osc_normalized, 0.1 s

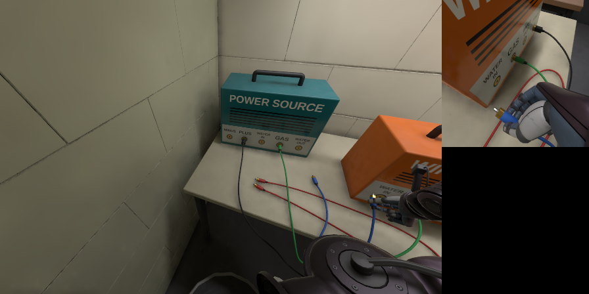R 124 -581 904, 61 1 -79, -60 -65 -47, 10, tips 13 27 104, 20 50 106, 5 50 105, -8 36 47, -18 35 43. Base. Head -24 43. Camera 124 -37 1362, 67 -30 -68, -41 -91 0

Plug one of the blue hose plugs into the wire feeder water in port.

[-0.069, -0.059, -0.035, -0.026, 0.033, -0.022, 1.00, 0.000, 0.000, 0.000, 0.000, 0.000, 0.000, 0.000, 0.000, 0.000, 0.000, 0.000, 0.000, 0.000, 0.000, 0.000, 0.000, 0.000, 0.000, 0.000, 0.000]
